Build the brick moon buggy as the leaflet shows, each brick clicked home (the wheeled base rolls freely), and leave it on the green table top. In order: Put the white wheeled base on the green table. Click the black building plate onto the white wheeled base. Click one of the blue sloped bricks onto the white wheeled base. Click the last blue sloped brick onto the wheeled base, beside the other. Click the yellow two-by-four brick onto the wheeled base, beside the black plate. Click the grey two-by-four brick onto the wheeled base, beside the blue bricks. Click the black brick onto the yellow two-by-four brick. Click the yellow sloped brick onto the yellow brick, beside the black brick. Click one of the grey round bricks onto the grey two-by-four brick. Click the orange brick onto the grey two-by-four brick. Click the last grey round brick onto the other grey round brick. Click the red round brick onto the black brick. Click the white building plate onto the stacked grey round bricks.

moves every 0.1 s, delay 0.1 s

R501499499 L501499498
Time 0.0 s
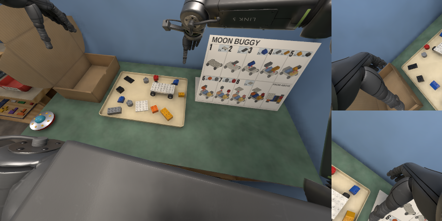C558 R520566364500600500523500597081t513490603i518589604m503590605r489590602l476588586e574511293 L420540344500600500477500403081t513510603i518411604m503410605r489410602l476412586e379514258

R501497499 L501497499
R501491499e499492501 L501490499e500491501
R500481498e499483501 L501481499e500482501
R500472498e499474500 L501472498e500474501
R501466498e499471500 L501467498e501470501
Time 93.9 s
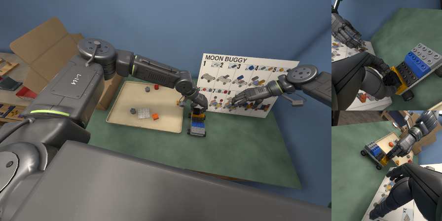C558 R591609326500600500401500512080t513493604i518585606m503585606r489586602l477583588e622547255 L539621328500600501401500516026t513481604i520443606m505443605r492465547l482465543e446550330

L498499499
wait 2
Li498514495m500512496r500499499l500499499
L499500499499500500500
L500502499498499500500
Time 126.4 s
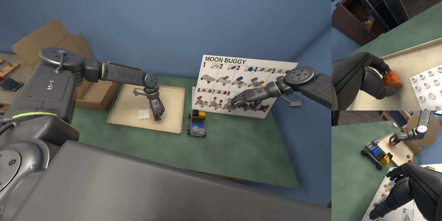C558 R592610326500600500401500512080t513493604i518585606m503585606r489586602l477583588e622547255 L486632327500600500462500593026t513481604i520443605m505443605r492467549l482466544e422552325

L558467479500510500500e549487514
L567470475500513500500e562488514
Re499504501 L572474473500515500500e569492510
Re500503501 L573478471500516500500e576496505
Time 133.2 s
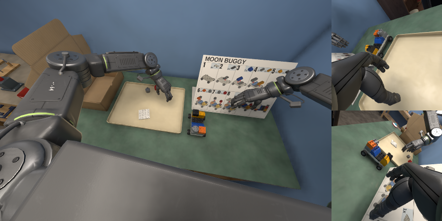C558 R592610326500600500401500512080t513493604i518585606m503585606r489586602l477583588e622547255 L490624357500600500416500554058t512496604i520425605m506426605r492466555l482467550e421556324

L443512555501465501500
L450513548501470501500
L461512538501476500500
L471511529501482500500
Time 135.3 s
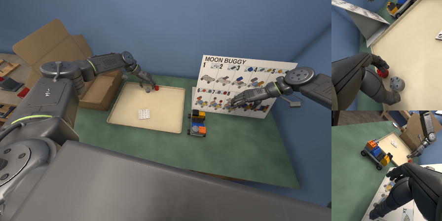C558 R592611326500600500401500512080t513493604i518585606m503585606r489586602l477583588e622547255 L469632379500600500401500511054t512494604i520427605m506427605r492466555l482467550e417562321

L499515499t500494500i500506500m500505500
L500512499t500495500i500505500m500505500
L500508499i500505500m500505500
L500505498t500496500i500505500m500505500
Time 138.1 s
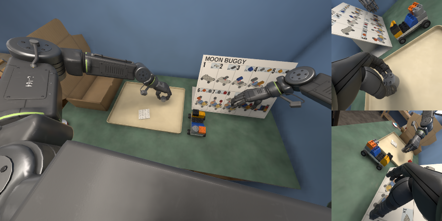C558 R592610326500600500401500512080t513493604i518585606m503585606r489586602l477583588e622547255 L499622345499600501401499489024t512480604i520443605m505443605r491465547l482465543e414543322

L553486438499489499500e531500513
L554486439499489498500
L554488439499488498500
L553489441500488498500
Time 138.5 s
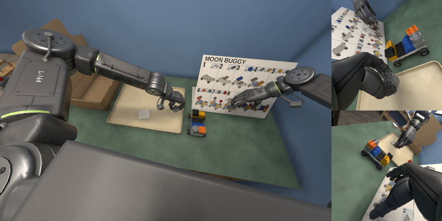C558 R592610326500600500401500512080t513493604i518585606m503585606r489586602l477583588e622547255 L516618326499600500402499479024t512480604i520443605m505443605r491465547l482465543e425544326

L549492445500489498500
L543494452500491498500
L534498461500493498500e543516505
L525501470500495499500e536513502
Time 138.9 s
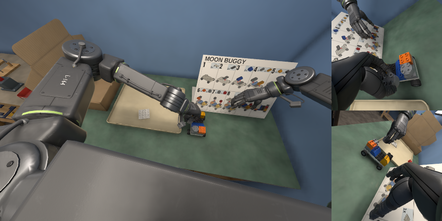C558 R591610326500600500401500512080t513493604i518585606m503585606r489586602l477583588e622547255 L530616310500600500405500468024t512480604i520443605m505443605r491465547l482465543e440552329

L516504480500496499500
L509505488
hold
hold
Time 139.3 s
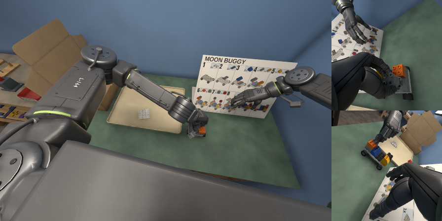C558 R591611326500600500401500512080t513493604i518585606m503585606r489586602l477583588e622547256 L535617305500600500406500465024t512480604i520443605m505443605r491465547l482465543e446555330

hold
L499500499
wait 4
L498500500
hold
hold
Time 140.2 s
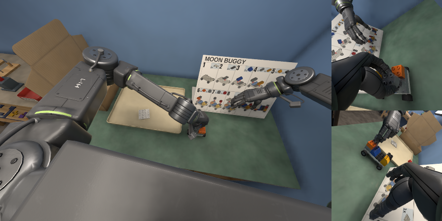C558 R591611326500600500401500512080t513493604i518585606m503585606r489586602l477583588e622547256 L535618305500600500406500465024t512480604i520443605m505443605r491465547l482465543e446556329

hold
L498501499499501500500
L497503499
L497504499498501500500
L498504499
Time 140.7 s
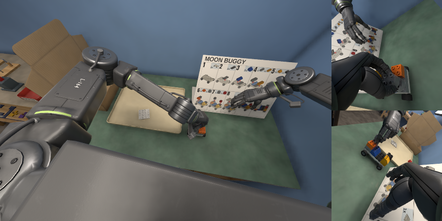C558 R591611326500600500401500512080t513493604i518585606m503585606r489586602l477583588e622547256 L535618305500600499406500466024t512480604i520443605m505443605r491465547l482465543e446556329

L499504500
L499504500
hold
hold
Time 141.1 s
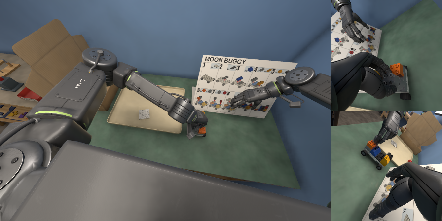C558 R591611326500600500401500512080t513493604i518585606m503585606r489586602l477583588e622547255 L534620305500600497406499466024t513480604i520443605m505443605r491465547l482465543e446557329

hold
L499505499t503466485i497519493m500517492r500499500
L498508499500500499500t504464483i497520492m499518491
L498512499m499518492
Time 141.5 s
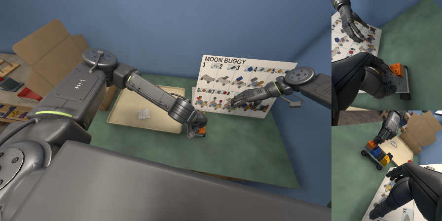C558 R592611326500600500401500512080t513493604i518585606m503585606r489586602l477583588e622547256 L535620305501600498406500466024t512480604i519443605m505443605r491464547l482465543e446557329

L498514499t504463483
hold
hold
L498506500
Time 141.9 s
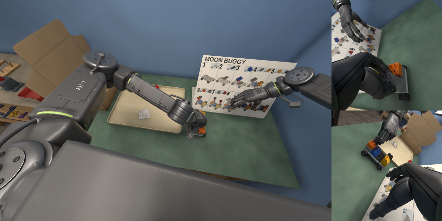C558 R592611327500600500401500512080t513493604i518585606m503585606r489586602l477583588e622548256 L535622306502600498406501466024t512480604i519444605m505444604r491464547l482465543e446559330

L498501500
L498500499
hold
hold
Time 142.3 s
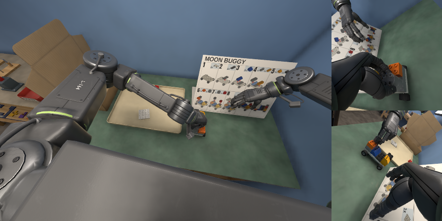C558 R591611327500600500401500512080t513493604i518585606m503585606r489586602l477583588e622547256 L535621305501600498406500466024t512480604i519443605m505444605r491464547l482465543e445558329

hold
hold
hold
hold
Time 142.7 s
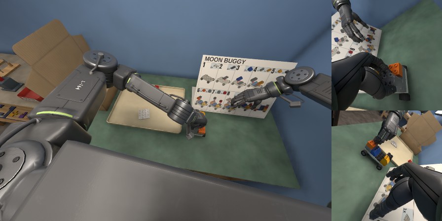C558 R591611326500600500401500512080t513493604i518585606m503585606r489586602l477583588e622547256 L534621305501600498406500466024t512480604i519443605m505444605r491464547l482465543e445558329

L498501500t504471489i499515496m500514495
L498500500t501490498i500505499m500505499
Lt500501500i500499500m500499500
Lm500499500
Lt500502500i499499500m500498500
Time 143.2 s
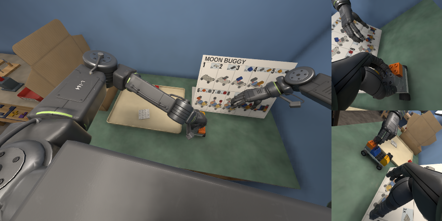C558 R591611326500600500401500512080t513493604i518585606m503585606r489586602l477583588e622547256 L534621305501600498406500466028t512482604i519441605m505442605r491464547l482465543e445558329

Lt500502500i499498500m500498500
Lt500506500i500495500m500495500r500501501l500500501
Lt500510500i500487500m500489500r500500503l501502502
L499497499t500513500i501485500m500486500r500502505l500502504
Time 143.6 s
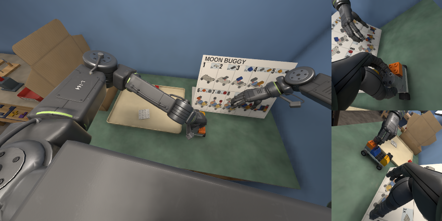C558 R591611326500600500401500512080t513493604i518585606m503585606r489586602l477583588e622547255 L534621305501600497406500466040t512487604i519435605m505436605r491464549l482466544e445558329

L499493499t500509500i501490500r500501503l500501503
L499486499i501497500e501486502
L498480501500499500500r500500502l501500501e499484502
L491481511500496500500l501500501e490484501
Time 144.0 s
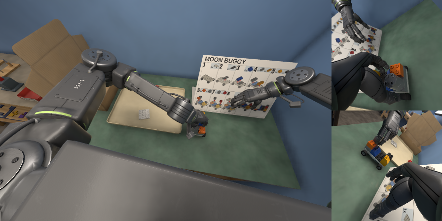C558 R591611326500600500401500512080t513493604i518585606m503585606r489586602l477583588e622547255 L534618305501600498406500466058t512496604i520426606m505426605r491465552l482467547e445555329

L483486523500491500500l500500501e478487500
L472494540500486500500r500500502l500500501
L464500552501481500500l500500501
L459505561501478501500l500500501
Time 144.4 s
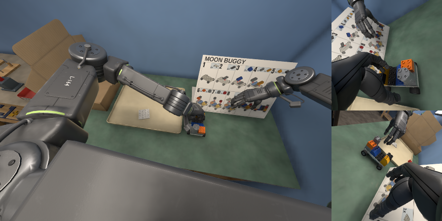C558 R591611326500600500401500512080t513493604i518585606m503585606r489586602l477583588e622547256 L528615316501600498411500454058t512497604i520426606m505425605r491466554l482467548e436552329

L456507564501477501500r500501501l500500501
L456509565501477501500l501500501e462500490
L456510565501477501500l501500501e467500490
L456511564501476501500e474500491
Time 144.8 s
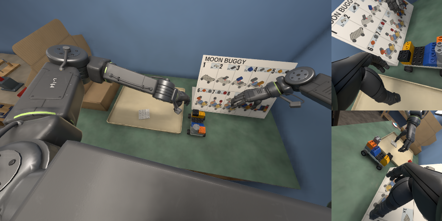C558 R592611326500600500401500512080t513493604i518585606m503585606r489586602l477583588e622547255 L514617336501600498425500434058t512497604i520426606m505425605r492466555l482467549e423552326

L456512564501476501500e479502492
L456513564501476501500e483503493
L456514564501477500500e487505494
L456515564501477500500
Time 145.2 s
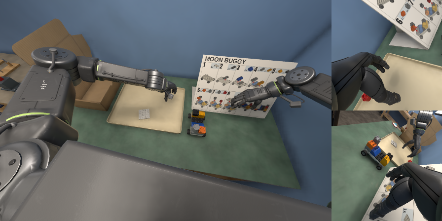C558 R592610326500600500401500512080t513493604i518585606m503585606r489586602l477583588e622547255 L501621357501600499445499417058t512497604i520426606m505425605r492466556l482467550e417553323

L457516563502477501500
L460516558502479501500
L465515550501481501500
L473513540501485501500
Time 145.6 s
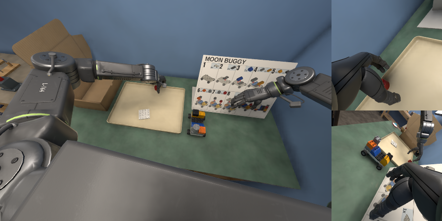C558 R592611326500600500401500512080t513493604i518585606m503585606r489586602l477583588e622547255 L488627376500600500466500406058t512497604i520426606m505425605r492466556l482467550e416556322

L480512529501489501500
L488510519501493500500
L493508510501496500500
hold
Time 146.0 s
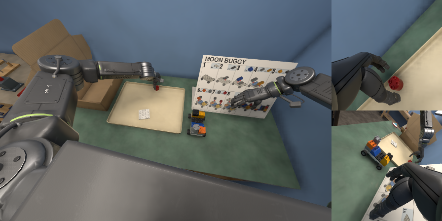C558 R592611326500600500401500512080t513493604i518585606m503585606r489586602l477583588e622547255 L483630384500600500475500403058t512497604i520426606m505425605r492466556l482467550e418558323

L498502501
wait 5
L500499499
hold
hold
L500504499t501494500i500504500m500505500e503500501
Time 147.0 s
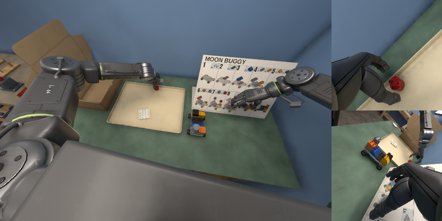C558 R592611326500600500401500512080t513493604i518585606m503585606r489586602l477583588e622547255 L483631384500600500476500403058t512497604i520426606m505425605r492466556l482467550e418558323

L500510499e506503502
L499514499i500504500m500505500
L499515499t500495500i500504500m501505500
L499512499t500495500i500505500m501505500
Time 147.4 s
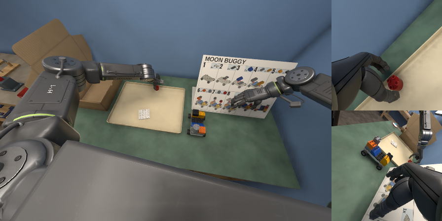C558 R592611326500600500401500512080t513493604i518585606m503585606r489586602l477583588e622547255 L483634384500600500476500403048t513491604i520430606m505431605r492466556l482467550e419560323

L499509499i500505500m500505500
Lt500496500i500505500m500505500
L500502499t500496500i500505500m500505500
Lt500496500i500501500m500502500
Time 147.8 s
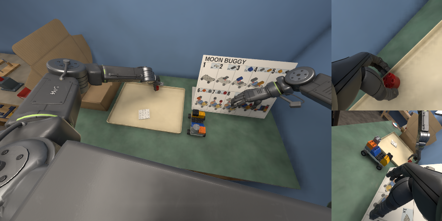C558 R592611326500600500401500512080t513493604i518585606m503585606r489586602l477583588e622547255 L483637384500600500476500403037t513486604i520435606m505437605r492466556l482467550e420561323

Lt500496500m500499500
Lt500496500
Lt500496500
Li500503499m500503499
Lt501489498i499508499m500507499r500499498l500500499
Lt501480494i499512498m499511497r500500497l500500498
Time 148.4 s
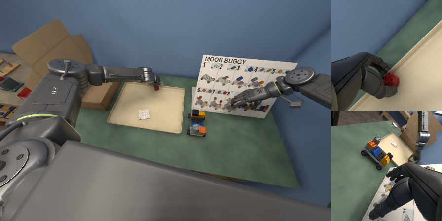C558 R592611326500600500401500512080t513493604i518585606m503585606r489586602l477583588e622547255 L483637384500600500476500403031t513481605i520437605m506438605r492466555l482467549e420561323

Lt502475491i499514497m499512496
Li499513497r500500498l501500498
Lt502474491i499515497m500513496r500500498l501499498
Lr500500498
Lr500500498l500500498
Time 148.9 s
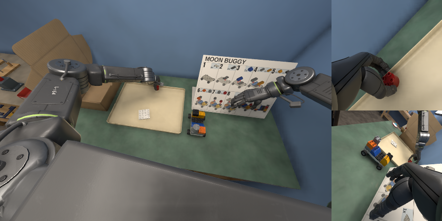C558 R592611326500600500401500512080t513493604i518585606m503585606r489586602l477583588e622547255 L483637384500600500476500403029t513480604i520438605m505439605r492466551l483466546e420561323

Lr500500498l500500498
Lr500500498
Lr500499498l500499498
Lr500499498
hold
Lr500499499l500499499
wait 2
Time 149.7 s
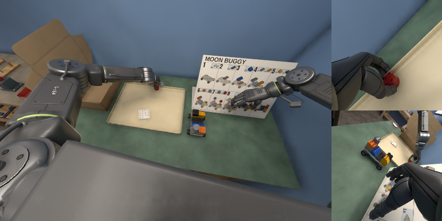C558 R592611326500600500401500512080t513493604i518585606m503585606r489586602l477583588e622547255 L483637384500600500476500403029t513480604i521438606m506439605r491464547l482465543e420561323

Lr499499499
Li498515496
Lt503474491
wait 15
L503493495500502500500
L507486491500506500500
L517479482500513500500t502474491
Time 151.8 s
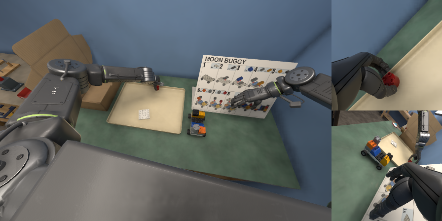C558 R592611326500600500401500512080t513493604i518585606m503585606r489586602l477583588e622547255 L483637384500600500475500403029t513480604i520438605m506439605r491464547l482465543e419560323

L527474472500521500500
L539472459500529500500e500481503
L548470450500536500500
L554472443499541500500
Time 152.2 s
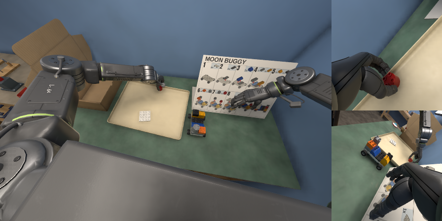C558 R592610326500600500401500512080t513493604i518585606m503585606r489586602l477583588e622547255 L492629375500600501454500411029t514481604i520438605m505440605r491464547l482465543e419555323

L557473440499544500500t500474491m500511496
L559476438499546500500e525480510
L560478438500546500500e534478512
Re500501502 L561480438500547500500t499473491e541480512
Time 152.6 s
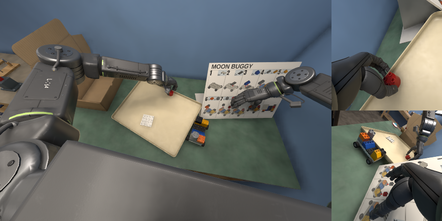C558 R592611326500600500401500512080t513493604i518585606m503585606r489586602l477583588e622547255 L510622357499600500419499442030t515481605i520436606m506440605r491464547l482465543e425549326

Rl498502499e500502502 L560483438500546500500e546484511
Rl498503499 L555487443499542500500t501484494i499510498m499509498
L548492449499537500500i499506499m499506499
L538497459499530500500t499513507i501496503m500497504r501502509l501503508
